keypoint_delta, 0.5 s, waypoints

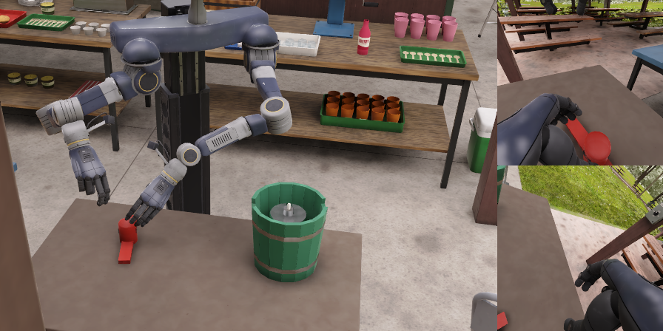R -386 943 1397, -1 100 -2, 57 -1 -82, 50, tips 15 14 124, 24 79 125, 7 80 125, -10 40 66, -21 39 60. L -318 1109 1566, -57 81 16, 26 0 96, 78, tips 15 -1 124, 21 -93 126, 4 -93 125, -12 -94 122, -27 -95 107. Base. Camera 1236, 1 51 86, 100 -3 0

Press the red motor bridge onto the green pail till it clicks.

R500500500497500504503500496t500500500m500500500r500500500l500500500 L486534503498500493503499509t500493501i500503500m500503500r500504500l500503501
